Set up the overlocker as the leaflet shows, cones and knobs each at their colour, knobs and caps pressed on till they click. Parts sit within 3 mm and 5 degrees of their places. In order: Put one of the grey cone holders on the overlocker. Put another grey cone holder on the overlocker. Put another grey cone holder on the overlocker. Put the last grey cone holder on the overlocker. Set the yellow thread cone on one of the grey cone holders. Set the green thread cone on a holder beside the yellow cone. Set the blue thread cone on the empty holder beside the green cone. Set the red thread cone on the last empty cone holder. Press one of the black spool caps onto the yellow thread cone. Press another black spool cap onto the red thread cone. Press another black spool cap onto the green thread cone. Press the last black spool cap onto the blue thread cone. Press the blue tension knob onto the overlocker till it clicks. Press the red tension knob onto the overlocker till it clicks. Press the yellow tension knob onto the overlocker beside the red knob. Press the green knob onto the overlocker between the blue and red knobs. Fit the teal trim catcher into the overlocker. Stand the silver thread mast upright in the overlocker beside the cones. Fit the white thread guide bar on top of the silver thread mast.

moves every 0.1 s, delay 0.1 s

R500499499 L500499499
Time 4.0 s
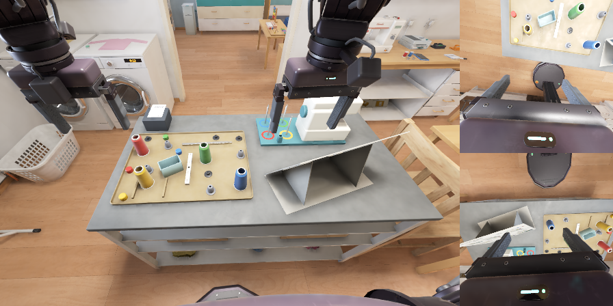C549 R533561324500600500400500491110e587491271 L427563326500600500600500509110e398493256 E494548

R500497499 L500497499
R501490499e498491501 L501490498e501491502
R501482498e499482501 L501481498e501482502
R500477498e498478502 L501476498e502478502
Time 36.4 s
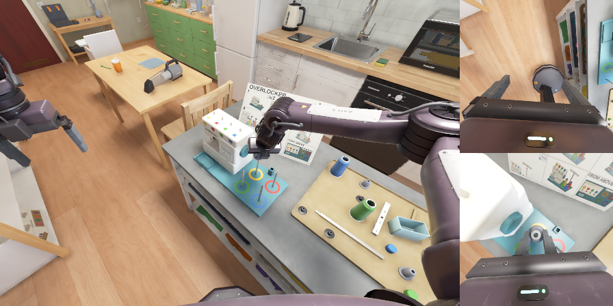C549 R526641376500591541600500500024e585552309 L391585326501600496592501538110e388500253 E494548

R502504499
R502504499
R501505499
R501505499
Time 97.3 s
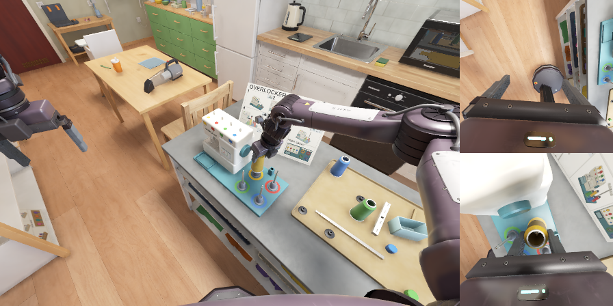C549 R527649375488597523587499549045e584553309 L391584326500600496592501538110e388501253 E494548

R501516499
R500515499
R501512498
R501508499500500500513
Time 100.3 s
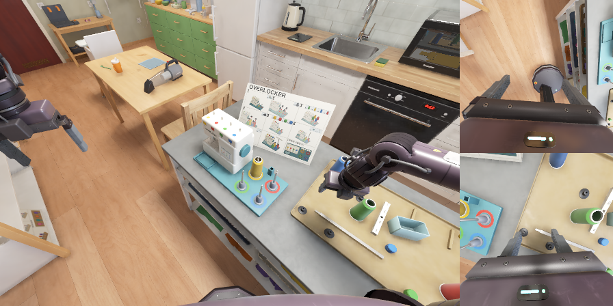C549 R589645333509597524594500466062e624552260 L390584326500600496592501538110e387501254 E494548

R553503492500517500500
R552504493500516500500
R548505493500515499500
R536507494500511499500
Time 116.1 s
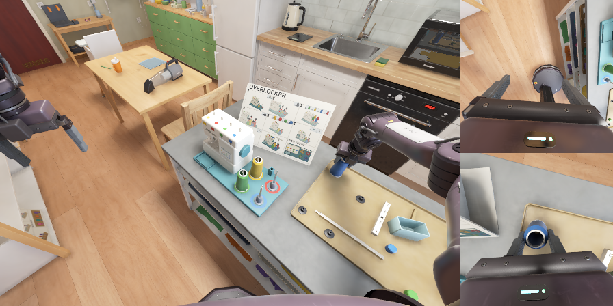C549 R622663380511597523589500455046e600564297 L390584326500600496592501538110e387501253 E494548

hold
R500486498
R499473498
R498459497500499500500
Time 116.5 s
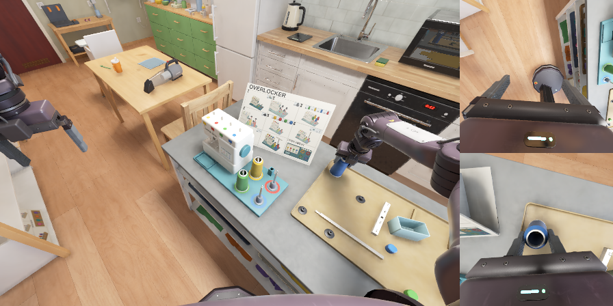C549 R622661380511597523589500455046e601562296 L390585326500600496592501538110e387501253 E494548

R496450495500498499500
R489448490500496500500
R481452484500493500500
R472463476500488500500
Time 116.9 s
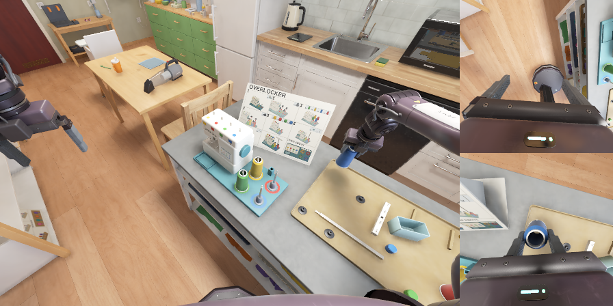C549 R620641378511597524591500458046e608553290 L390584326500600496592501538110e387501253 E494548

R463476469499484500500
R458486466499483500500
R456492466500482500500
R453495467500481501500
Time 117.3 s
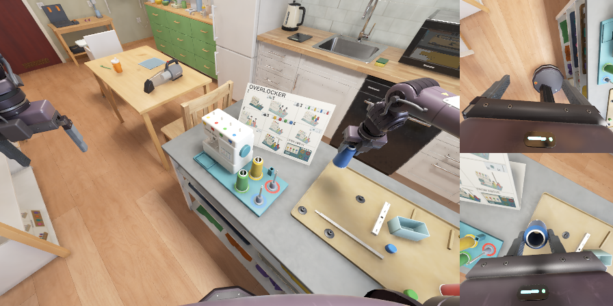C549 R605629366506597525598499478046e617549278 L390584326500600496592501538110e387501254 E494548

R451495469499481501500e504498490
R450495471499480500500e502496495
R449495474500480500500
R447495478500481501500
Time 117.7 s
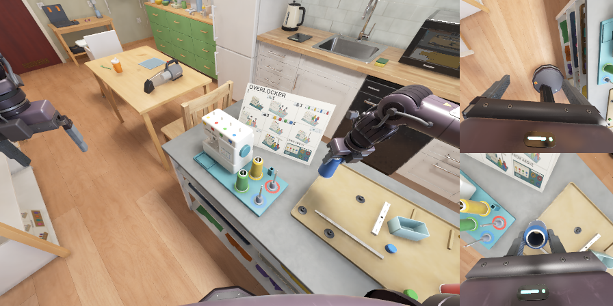C549 R584627353499597526600499508046e620548271 L390584326500600496592501538110e387501254 E494548

R446495481499481501500
R446495485499481500500
R445494489500481500500
R444494492500481500500e481493531
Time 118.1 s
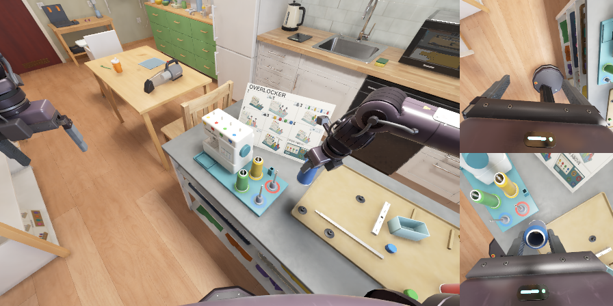C549 R561625346491597524593500536046e618547276 L390584326500600496592501538110e388501254 E494548

R444495493500481500500e477490533
R447496494500482501500
R453499494500485501500
R466505496500489500500
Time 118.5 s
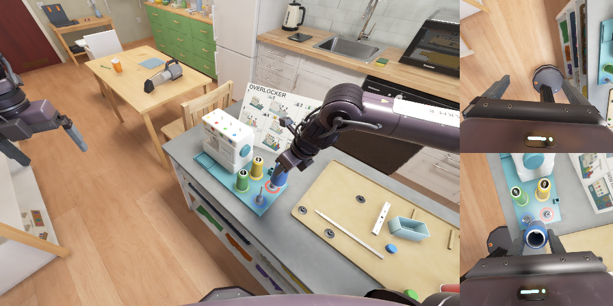C549 R537623343485597520579500561046e609544290 L391584326500600496592501538110e388501254 E494548

R479510497500493500500
R491507498500497501500
hold
hold
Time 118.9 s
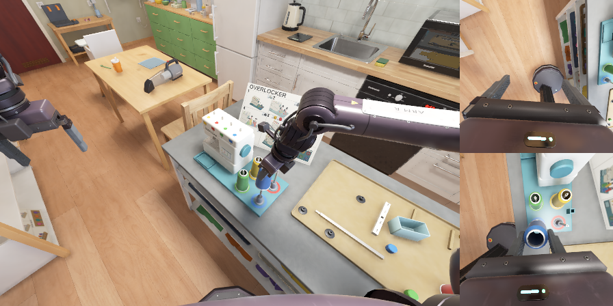C549 R526626342482597518571500570046e603545296 L391584326501600496592501538110e388501253 E494548

R501499498
hold
hold
R501500500
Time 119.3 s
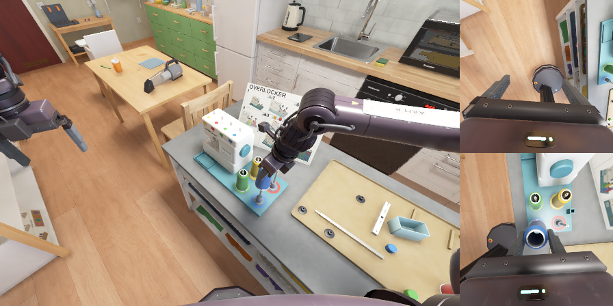C549 R526626342482597518571500570046e603545296 L391584326501600496592501538110e388501254 E494548

R502500500
hold
hold
hold
R501509498
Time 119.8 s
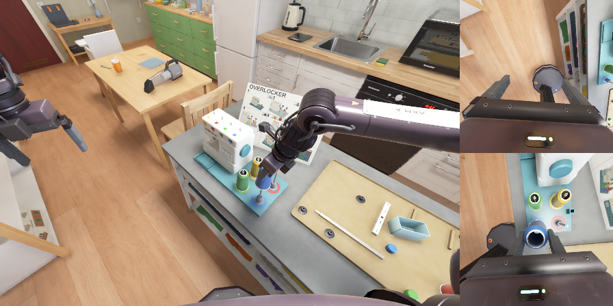C549 R526626342482597518571500570046e603545296 L391584326500600496592501538110e388501254 E494548

R502521498
R502530499
R501535499
R501536499
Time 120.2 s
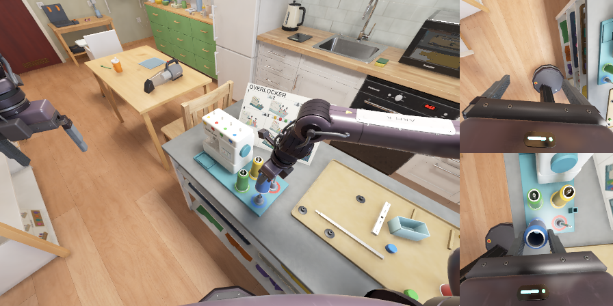C549 R527634342482597518571500570046e603549296 L391584326501600496592501538110e388501254 E494548

R500534498
R500527498501500500500e495510504
R501520499e495505504
R501517499
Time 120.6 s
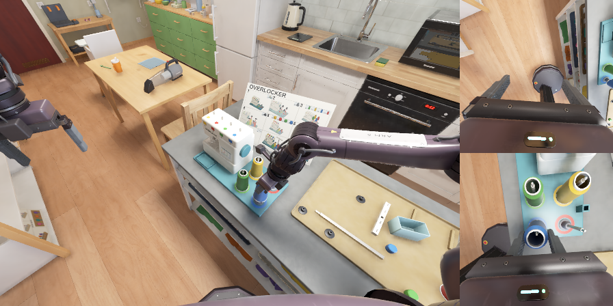C549 R527650342482597518571500570046e601555298 L391584326500600496592501538110e388501253 E494548

R500516498
R500512499
R501508499500500500512
R501504499
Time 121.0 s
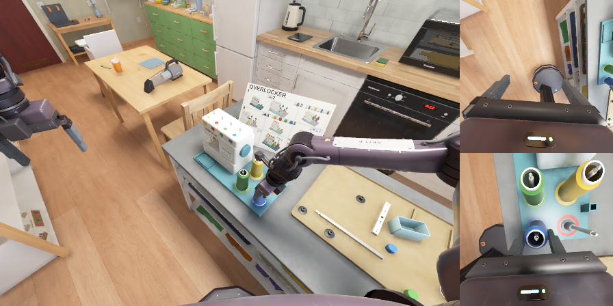C549 R527657342482597519571500570046e600557299 L391584326501600496592501538110e388501253 E494548

hold
hold
hold
hold
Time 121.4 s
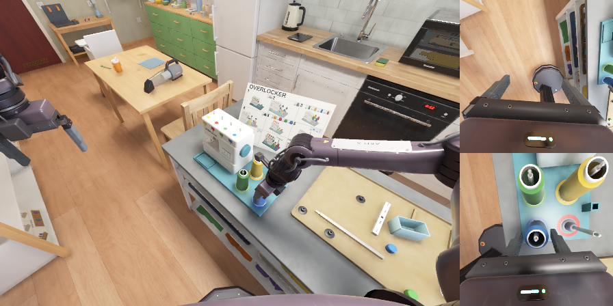C549 R527658342482597518571500570058e600558299 L391584326501600496592501538110e388501254 E494548

R500489499
R500477499
R501469499
R504466498500501500504
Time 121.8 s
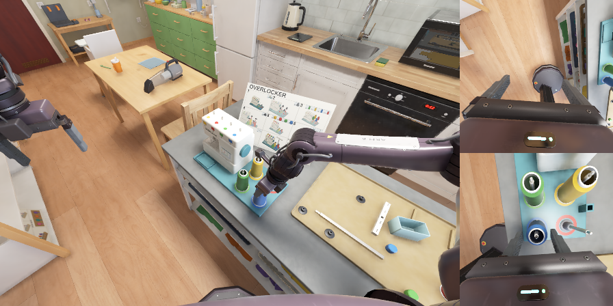C549 R527651342482597519571500570058e600556298 L391584326501600496592501538110e388501253 E494548

R519472494500506500500
R537481491500513500500
R548491489500517500500
R552498489500518500500
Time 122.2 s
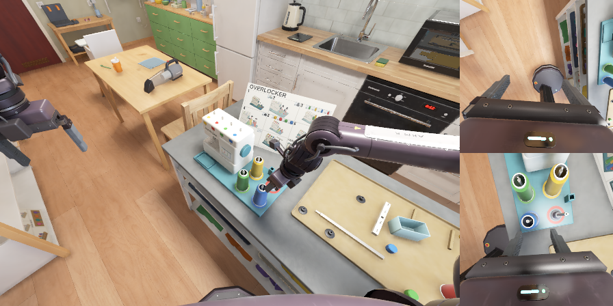C549 R538641339485597521580500560061e608552291 L391584326501600496592501538110e388501253 E494548

R553502488500518500500
R552503488500519500500
R551502487499519500500
R551502487500518500500
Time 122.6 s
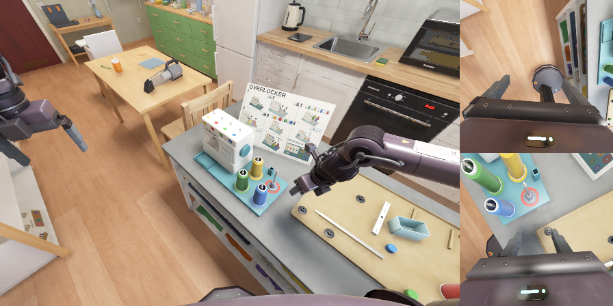C549 R560642334491597525594500535062e619552273 L390584326500600496592501538110e388501254 E494548

R551502485500518500500
R550502483500518500500
R549502482500519500500
R548502482500519499500
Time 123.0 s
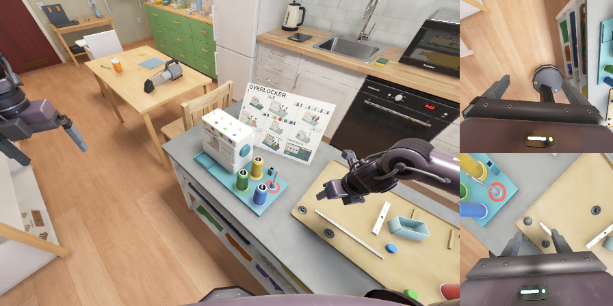C549 R583643328498597526600501507062e625552254 L390584326501600496592501538110e388501254 E494548

R547502480500518499500e501501466
R547502478500518500500e499503464
R546502476500519500500
R544502475500519500500
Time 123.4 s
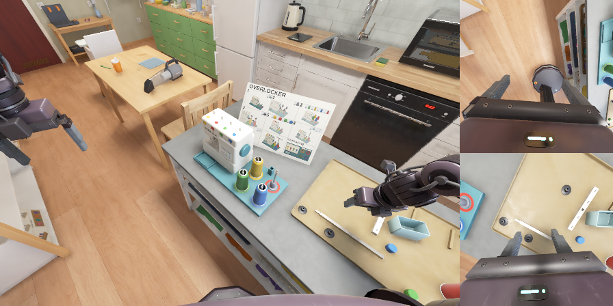C549 R604643319505597526598500478062e626552237 L390584327500600496592501538110e388501254 E494548

R543502472500518500500
R543501471500518500500e493501471
R542502469500518499500e492502473
R540502467500519499500e492499475
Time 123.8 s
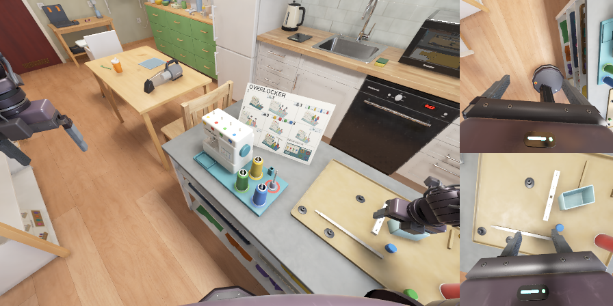C549 R624645307512597523588501452062e623552223 L390584327500600496592501538110e388501254 E494548

R539502465500519500500e491499476
R539501464500518500500e490501477
R538502462500518500500
R537502462500518500500
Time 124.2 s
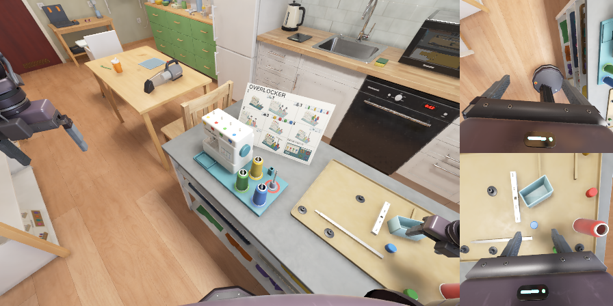C549 R641646291518597519570500429062e619552211 L390584327500600496592501538110e388501255 E494548

R537502462500519500500e492500484
R537502462500519499500e492503486
R535503463500517499500
R532503466500516500500
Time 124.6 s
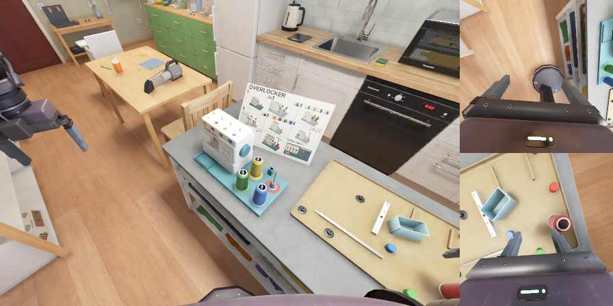C549 R658647275523597513547500412062e615552203 L390584327500600496592501538110e388501255 E494548

R524505474500512500500
R515507483500508500500
R507505491
hold
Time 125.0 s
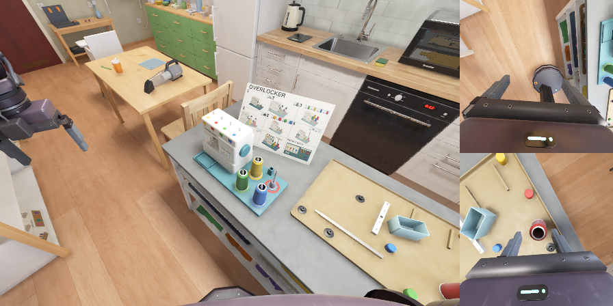C549 R667650265524597509532501405062e614552202 L390584327500600496592501538110e387501255 E494548

hold
hold
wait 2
R499499499
R498499499
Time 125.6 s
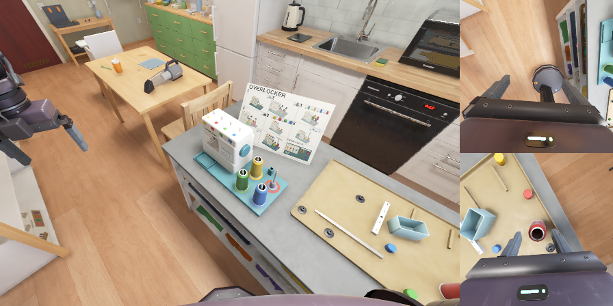C549 R667650265524597509532501405062e614552202 L390584327500600496592501538110e388501255 E494548

hold
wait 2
R499506499e500505500
R498515498e501508502
R498521497
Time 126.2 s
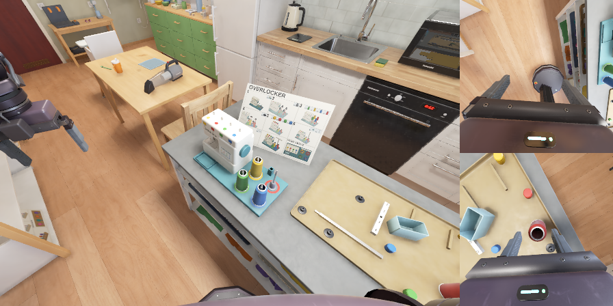C549 R667653265524597509532501405062e614554202 L390585327500600496592501538110e387501255 E494548

R499522497
R499517499500501499500
R499512499
R499506499500500500500
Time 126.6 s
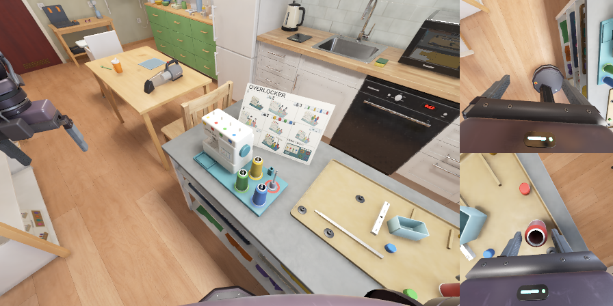C549 R667662264525597508531500405062e615556204 L390584327500600496592501538110e387501255 E494548

hold
hold
R500499499500500500460
R500499499500500500460
R499499499500500500460
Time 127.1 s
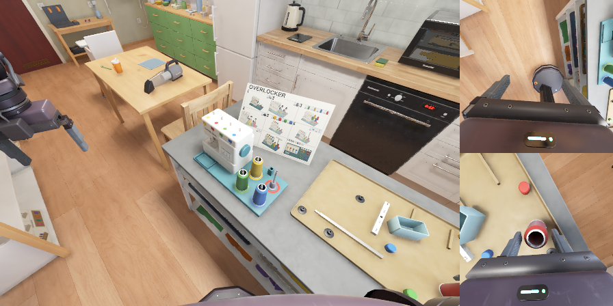C549 R667663264524597508532500405062e616556205 L390584327500600496592501538110e388501255 E494548

hold
R499499499500500499460
R499499499500500499490
R500499499500500500490
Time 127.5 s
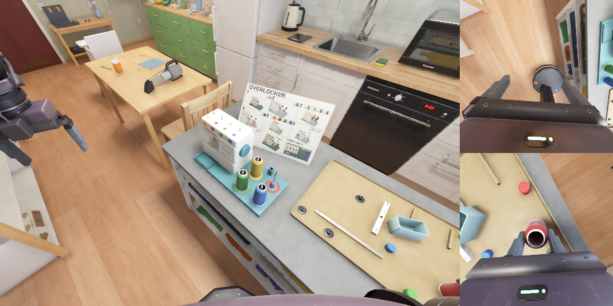C549 R667663264525596508532500405045e616556205 L390584327500600496592501538110e387501255 E494548

R500499499500500500490
hold
hold
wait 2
R498487499e497500495
